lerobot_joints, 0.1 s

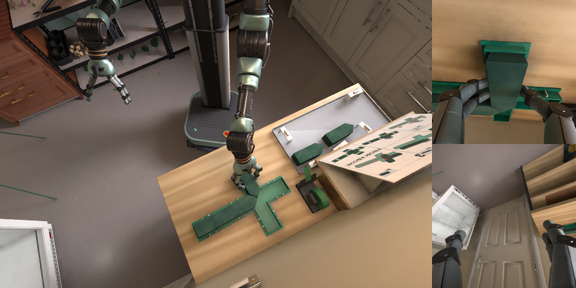R joints -27 17 133 8 -69 -86, 408 -273 246, 60 1 -80, -12 99 -8, 126, tips 0 -75 146, 12 74 147, -12 74 147. L joints 23 1 50 -15 -55 -47, 595 294 47, 32 22 -92, -60 80 -2, 46, tips 0 33 145, 12 -30 146, -12 -31 146. Torso joints 917. Base. Camera 792 263 943, -35 -13 -93, -17 98 -7
{"right_j1.pos": -26.7, "right_j2.pos": 17.1, "right_j3.pos": 133.5, "right_j4.pos": 8.4, "right_j5.pos": -68.9, "right_j6.pos": -85.8, "right_grip.pos": 100, "right_thumb_x.pos": 0.0, "right_thumb_y.pos": -74.9, "right_thumb_z.pos": 145.6, "right_index_x.pos": 11.5, "right_index_y.pos": 73.7, "right_index_z.pos": 146.7, "right_middle_x.pos": -11.5, "right_middle_y.pos": 73.7, "right_middle_z.pos": 146.7, "left_j1.pos": 23.5, "left_j2.pos": 0.6, "left_j3.pos": 49.5, "left_j4.pos": -14.9, "left_j5.pos": -54.5, "left_j6.pos": -46.6, "left_grip.pos": 36, "left_thumb_x.pos": 0.0, "left_thumb_y.pos": 32.5, "left_thumb_z.pos": 145.3, "left_index_x.pos": 11.5, "left_index_y.pos": -30.1, "left_index_z.pos": 146.2, "left_middle_x.pos": -11.5, "left_middle_y.pos": -30.7, "left_middle_z.pos": 146.4, "t1.pos": 916.6, "forward.pos": 0.0, "left.pos": 0.0, "turn_left.pos": 0.0}

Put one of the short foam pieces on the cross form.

{"right_j1.pos": -26.7, "right_j2.pos": 17.1, "right_j3.pos": 133.5, "right_j4.pos": 8.4, "right_j5.pos": -69.0, "right_j6.pos": -85.8, "right_grip.pos": 100, "right_thumb_x.pos": 0.0, "right_thumb_y.pos": -74.9, "right_thumb_z.pos": 145.6, "right_index_x.pos": 11.5, "right_index_y.pos": 73.6, "right_index_z.pos": 146.8, "right_middle_x.pos": -11.5, "right_middle_y.pos": 73.6, "right_middle_z.pos": 146.8, "left_j1.pos": 23.6, "left_j2.pos": 0.5, "left_j3.pos": 49.2, "left_j4.pos": -15.1, "left_j5.pos": -54.5, "left_j6.pos": -46.5, "left_grip.pos": 41, "left_thumb_x.pos": 0.0, "left_thumb_y.pos": 35.5, "left_thumb_z.pos": 145.3, "left_index_x.pos": 11.5, "left_index_y.pos": -35.6, "left_index_z.pos": 146.2, "left_middle_x.pos": -11.5, "left_middle_y.pos": -36.2, "left_middle_z.pos": 146.4, "t1.pos": 916.5, "forward.pos": -0.2, "left.pos": 0.1, "turn_left.pos": 0.0}
